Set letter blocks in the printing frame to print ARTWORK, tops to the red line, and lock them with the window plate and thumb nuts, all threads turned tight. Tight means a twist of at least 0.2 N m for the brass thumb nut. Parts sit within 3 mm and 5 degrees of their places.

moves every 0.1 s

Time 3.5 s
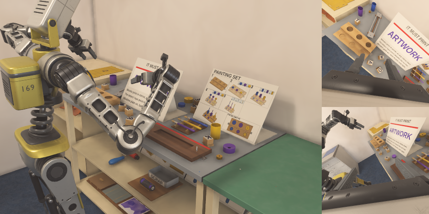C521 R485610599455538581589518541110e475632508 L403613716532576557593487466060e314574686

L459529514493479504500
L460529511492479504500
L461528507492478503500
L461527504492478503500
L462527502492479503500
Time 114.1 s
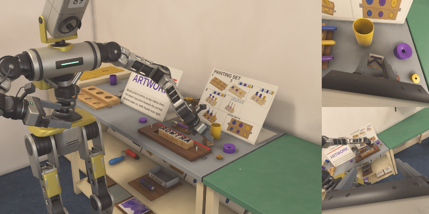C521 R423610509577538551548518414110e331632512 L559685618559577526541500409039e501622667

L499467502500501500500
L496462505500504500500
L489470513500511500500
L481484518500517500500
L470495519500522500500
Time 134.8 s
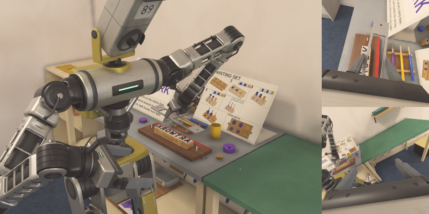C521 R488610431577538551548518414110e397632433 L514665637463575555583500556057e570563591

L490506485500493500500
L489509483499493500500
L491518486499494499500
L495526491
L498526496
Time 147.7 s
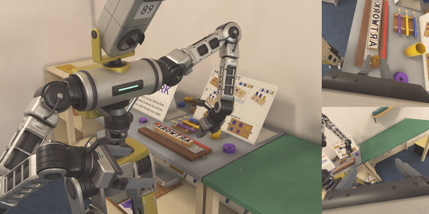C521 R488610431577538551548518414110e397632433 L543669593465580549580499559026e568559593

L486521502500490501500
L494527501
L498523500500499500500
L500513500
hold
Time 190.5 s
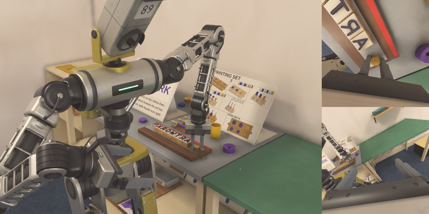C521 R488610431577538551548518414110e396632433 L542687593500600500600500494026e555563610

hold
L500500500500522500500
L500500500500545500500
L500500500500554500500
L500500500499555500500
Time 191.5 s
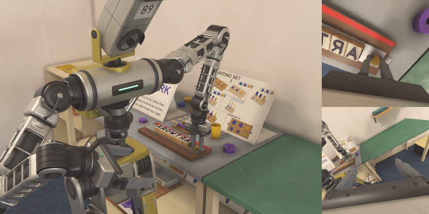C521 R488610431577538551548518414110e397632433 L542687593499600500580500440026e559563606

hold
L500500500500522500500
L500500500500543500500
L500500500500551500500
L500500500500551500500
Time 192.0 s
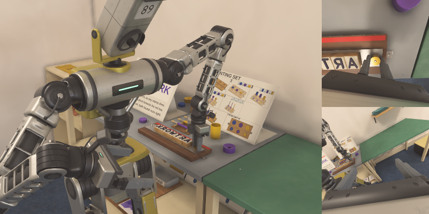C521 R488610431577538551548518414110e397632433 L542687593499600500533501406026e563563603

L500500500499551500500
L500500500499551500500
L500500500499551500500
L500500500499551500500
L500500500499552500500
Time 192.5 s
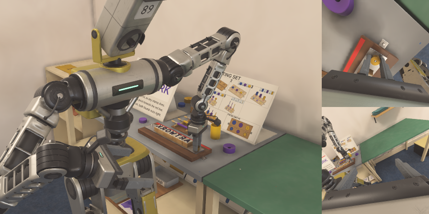C521 R488610431577538551548518414110e397632433 L542687593500600501450500413026e568565596

L500500500499552500500
L500500500499551501500
L500500500499549501500
L500500500499537501500
L500500500499524501500
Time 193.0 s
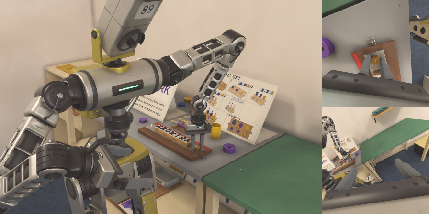C521 R488610431577538551548518414110e397632433 L542687592500600500401500486026e572566590

L500500500500518501500
L500500500500517501500
L500500500500517501500
L500500500500516501500
L500500500500510501500
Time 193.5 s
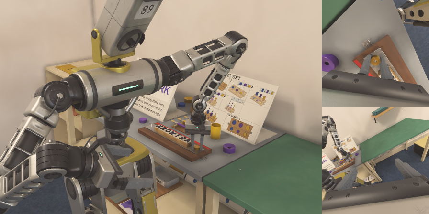C521 R488610431577538551548518414110e397632433 L542687592500600500401500515026e574567588

hold
hold
L500500500500500501512
hold
hold
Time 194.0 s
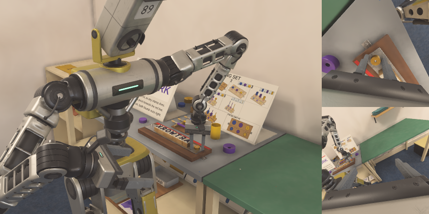C521 R488610431577538551548518414110e397632433 L542687592499600500402499518038e574567587

hold
L500500500500496500500
L500500500500477500500
L499500500500456500500
L500500500501446500500
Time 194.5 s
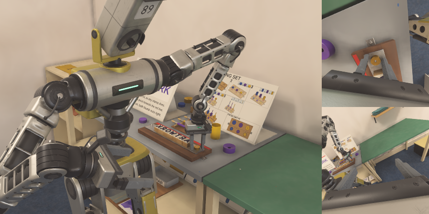C521 R488610431577538551548518414110e397632433 L542687593499600500403499475038e572566590

L499500500501444500500
L500500500501444500500
L500500500500445500500
L500500500501445500500
L500500500501448500500
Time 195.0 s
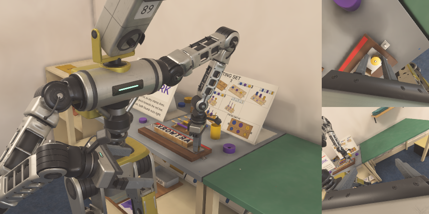C521 R488610431577538551548518414110e397632433 L542687593499600500471500404038e567564597

L500500500500467500500
hold
hold
L500500500501500500462
hold
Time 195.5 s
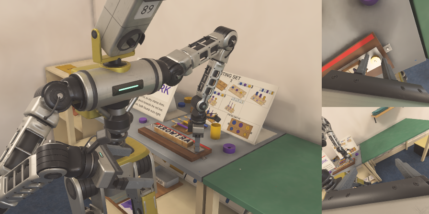C521 R488610431577538551548518414110e397632433 L542687593499600500491500400026e566564599

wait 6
L499500501
hold
hold
L499500501500509500500
L499500501500517500500
L499500501500520500500
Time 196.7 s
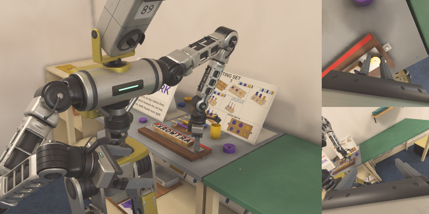C521 R488610430577538551548518414110e396632433 L542687593499600500479500402026e566564598

L499500501499520500500
L499500501499521500500
L499500501500521500500
L499500501500521500500
L499500501500521500500
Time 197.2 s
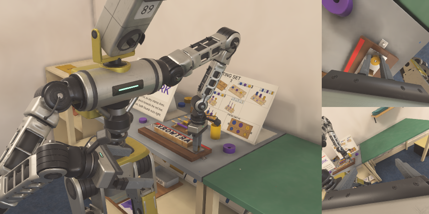C521 R488610431577538551548518414110e397632433 L542687593500600500449500414026e568565596

L499500501500522500500
L499500501500522501500
L500500501500522501500
L500500500500521500500
L500500500500516500500
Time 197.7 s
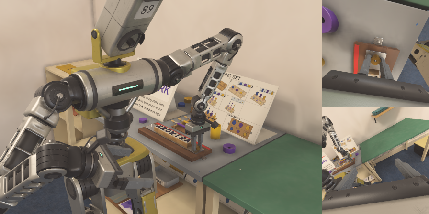C521 R488610431577538551548518414110e397632433 L542687593499600500419500442026e570565593

L500500500499511500500
L500500500499508500500
L500500500500507500500
L500500500500507500500
L500500500500508500500
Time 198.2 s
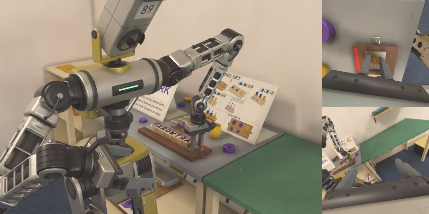C521 R488610431577538551548518414110e397632433 L542687593500600500411500454025e571566593

L500500500500514500500
L500500500500518500500
L500500500500498500500
hold
hold
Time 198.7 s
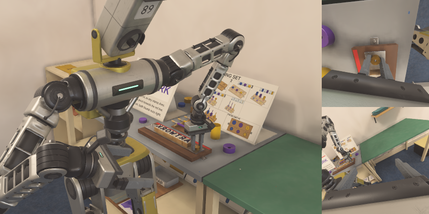C521 R488610431577538551548518414110e397632433 L542687593500600500408500462025e571566592

hold
hold
L500500500500507500500
L500500500500515500500
L500500500500520500500
L500500500500522500500
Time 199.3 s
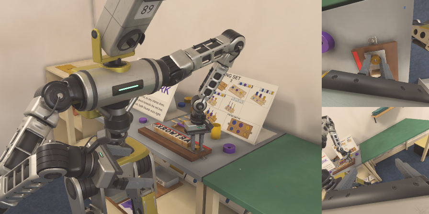C521 R488610431577538551548518414110e397632433 L542687593500600501403500477026e572566591

L500500500500522501500
L500500500500520501500
L499500500500513500500
hold
hold
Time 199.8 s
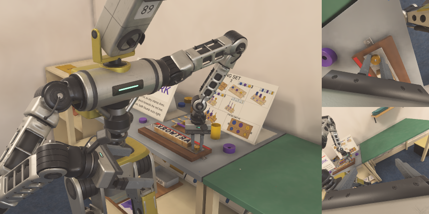C521 R488610431577538551548518414110e397632433 L542687593500600501400500503026e573567589

L499500500499501501518
hold
L500500500500500500500
hold
hold
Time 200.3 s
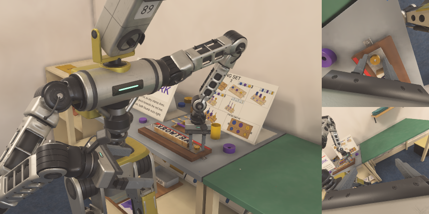C521 R488610431577538551548518414110e397632433 L542687593500600500400500504044e573567589

hold
L501492500501499500500
L501484500501498499500
L504475500500497499500
L507471500499495500504
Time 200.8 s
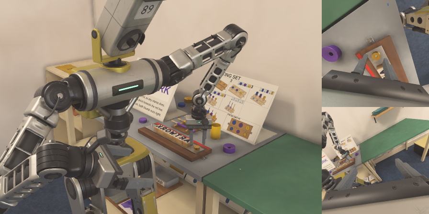C521 R488610431577538551548518414110e397632433 L543679593500600501400500501044e572560586

L516476498499489500500
L525486496498483500500
L535494493497479500500
L540498490496476499500
L541499488497476499500
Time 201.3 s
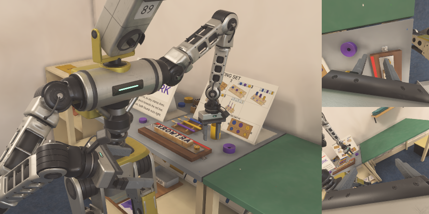C521 R488610431577538551548518414110e397632433 L557673590501600497405500470048e563546589

L539499487497477499500
L531499489498482498500
L521500491498488498500
L510500496
L504500498500498500500
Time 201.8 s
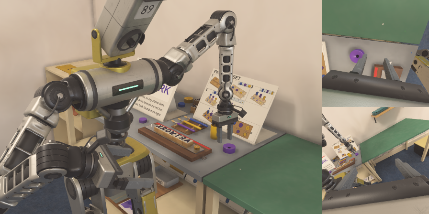C521 R488610431577538551548518414110e397632433 L571673585504600493417500445048e562546591

hold
hold
hold
B497500500
B493500500
B488500500
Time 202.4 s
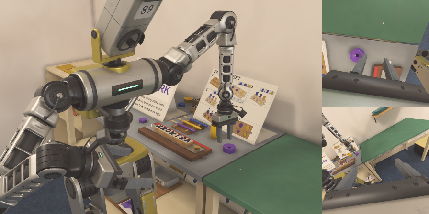C521 R488610431577538551548518414110e396632434 L570673586504600494417500444048e561546591

B482500500
B477500500
B472500500
B467500500
B463500500
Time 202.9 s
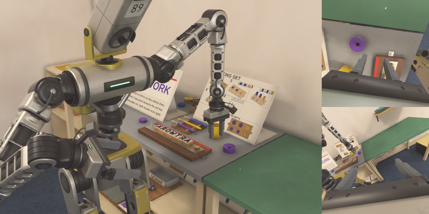C521 R479610441577538551548518414110e387632444 L562673596504600494417500444048e553546601

B458500501
B454500501
B450500500
B446500500
B443500500
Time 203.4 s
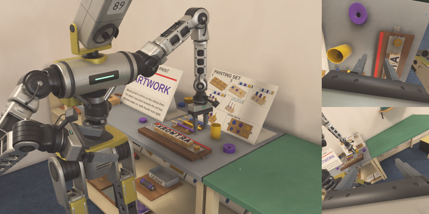C521 R463610461577538551548518414110e372632464 L546673616504600494417500444048e537546621

B440500500
B436500500
B433500501
B431500501
B429500500
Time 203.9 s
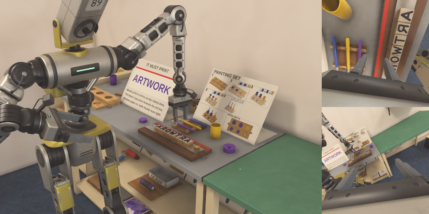C521 R441610488577538551548518414110e350632490 L524673643504600494417500444048e515546648

B428500500
B426500501
B425500501
B424500500
B424500500
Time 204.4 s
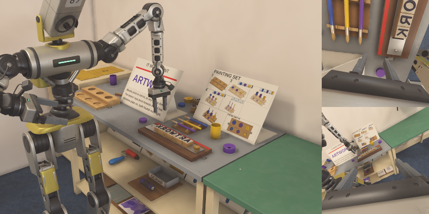C521 R416610519577538551548518414110e324632521 L498673673504600494417500444048e489546679

B424500500
B425500501
B426500501
B427500500
B428500500
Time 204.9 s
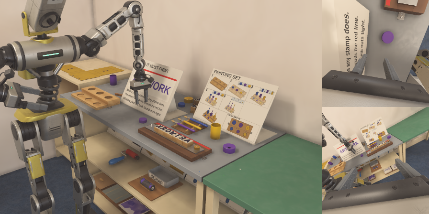C521 R391610550577538551548518414110e299632552 L473673704504600494417500444048e463546710

B429500500
B432500501
B434500500
B437500500
B441500500
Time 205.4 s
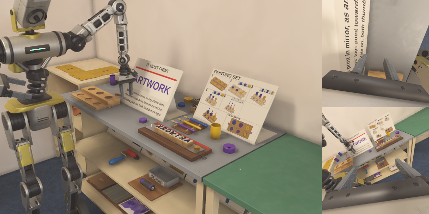C521 R367610578577538551548518414110e276632580 L449673732504600494417500444048e440546738

B444500501
B448500501
B451500500
B456500500
B460500500
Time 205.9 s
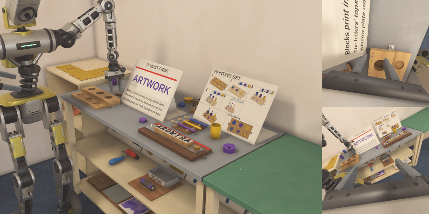C521 R350610599577538551548518414110e258632601 L431673754504600494417500444048e422546759

B465500500
L500500500 B469500500
B474500500
B479500500
B484500500
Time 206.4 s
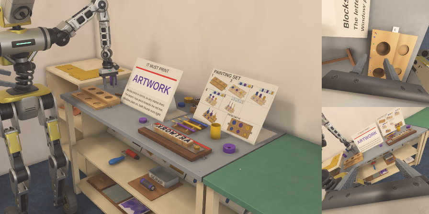C521 R340610611577538551548518414110e248632613 L421673766504600494417500444048e412546771

B489500500
hold
hold
hold
hold
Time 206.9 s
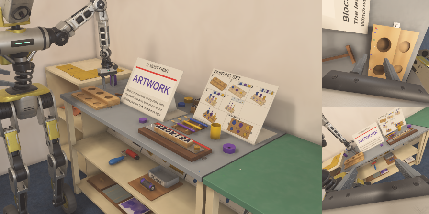C521 R338610613577538552548518414110e246632615 L420673768504600494417500444048e410546773

hold
L501496501499497499500
L503492502498493499500
L505493505497486498500
L508497509496479496500
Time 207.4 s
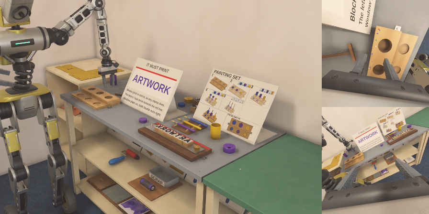C521 R338610613577538552549518414110e246632615 L421670769507599492424500435048e407544776

L511501513495474494500
L512502517495472493500
L513502521495471492500
L513502524496471492500
L512502528497471492500
